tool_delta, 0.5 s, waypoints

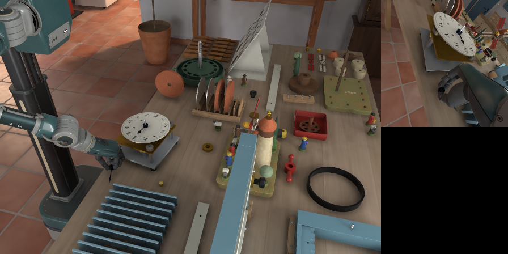R -281 788 799, 0 100 0, 90 0 43, 9, tips 15 33 124, 24 57 126, 6 57 125, -9 41 57, -21 40 52. Base. Camera 1622, -1 62 79, 100 2 0

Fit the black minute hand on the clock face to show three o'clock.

R504508447500500493491t501513496i498493497m499497499r499503498l500502499 B500500500
